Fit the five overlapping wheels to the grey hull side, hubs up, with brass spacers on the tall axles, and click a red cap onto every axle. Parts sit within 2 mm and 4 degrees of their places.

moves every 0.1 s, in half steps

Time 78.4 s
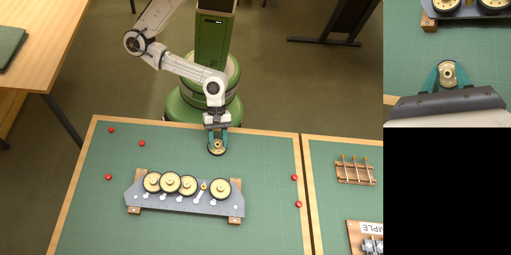C558 R528729369509579440401500485039e454677452

hold
hold
hold
hold
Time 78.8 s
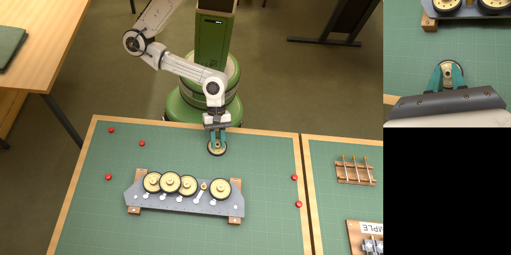C558 R528729369509579440401500485024e453677452

hold
hold
R500486500
R499464498500502500500
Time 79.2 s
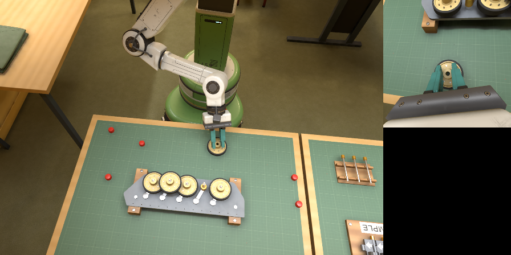C558 R528727369509579440401500485024e453677452

R495442480500504500500
R486430453500506500500
R477430431500508500500
R474436421500508500500
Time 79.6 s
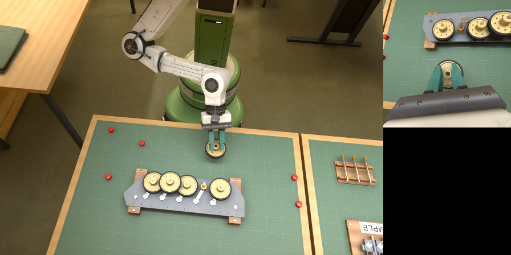C558 R524713358506580440400500490024e454676446

R473442415498508501500
R470448412498508501500
R468456409498508501500
R469460406500508500500
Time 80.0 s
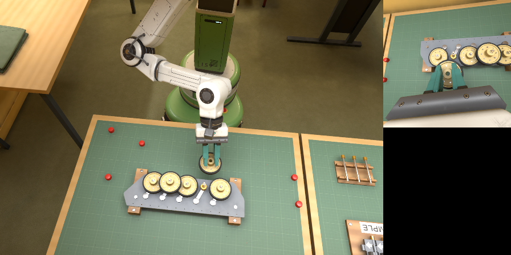C558 R518703338502580440400500496024e455673432

R471476416500508500500
R477498431498506501500
R484514454498504501500
R493518481
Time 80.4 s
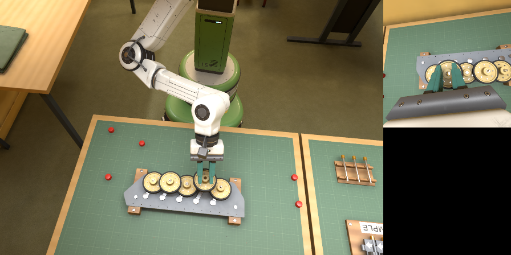C558 R514703325500580440400500500024e456669422

R499514498
R499506503
hold
hold
hold
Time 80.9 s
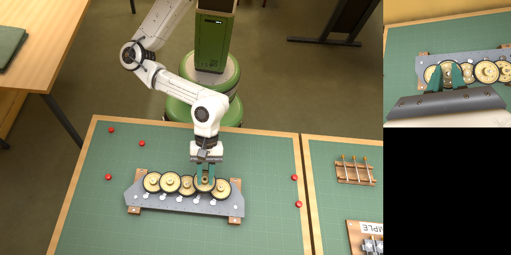C558 R513704326500580439400500500024e457669423

R500502500
R500504500
R500506500
R500508500e507510505
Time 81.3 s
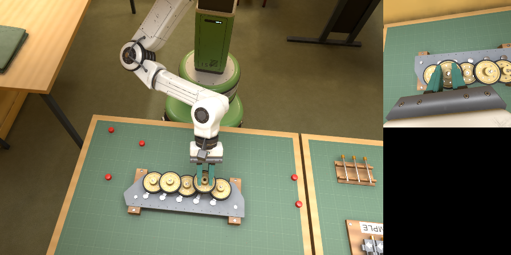C558 R513705325500580440400500500024e457670423

R500508500
R500508500
R500508500
R500510500
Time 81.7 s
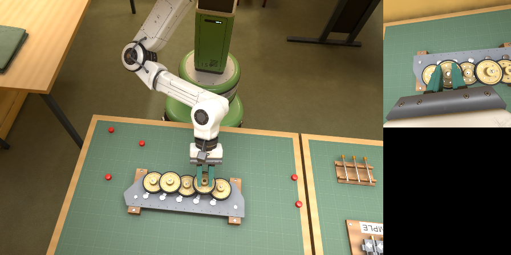C558 R513707325500580439400500500024e458671424

R500510500
R500510500
R501508502
R501508502
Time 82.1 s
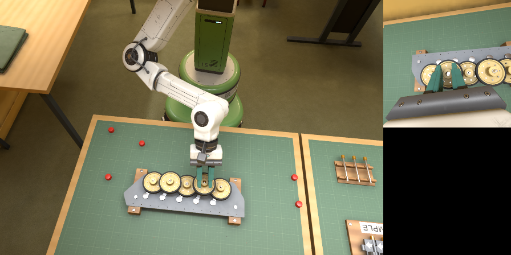C558 R514710325500580439400500500024e458672425

R500510500
R498510501
R498508501
R500508500
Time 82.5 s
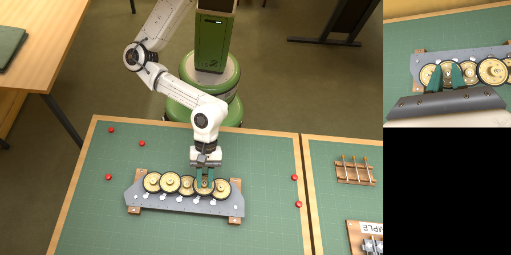C558 R513712325500580439400500500024e459672425

R500508500
R500508500
R501506502
hold
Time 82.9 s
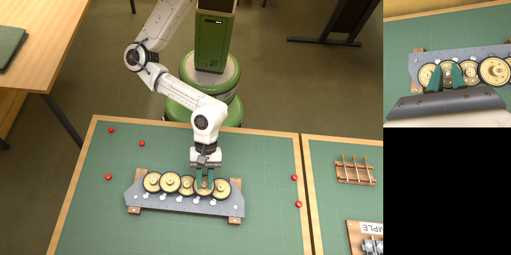C558 R513714325500580439400500500024e459673426

R500500500
hold
hold
R500500500500500500516
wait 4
